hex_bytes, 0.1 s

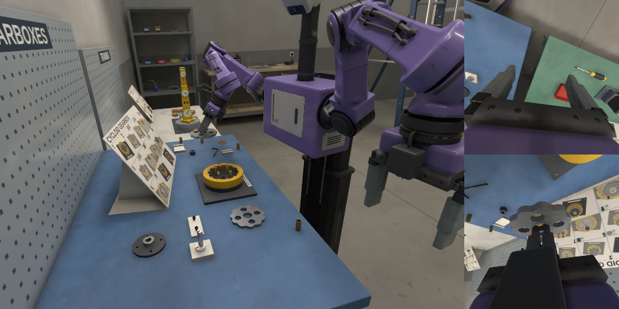R -129 326 986, -52 85 10, -18 0 -98, 8. L 244 244 310, 0 100 0, 43 0 -90, 94. Base. Camera 514, -1 41 91, 100 3 0

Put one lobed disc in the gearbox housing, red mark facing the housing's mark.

90D8C77F984C7FD87EC98800800800800800800000800800800
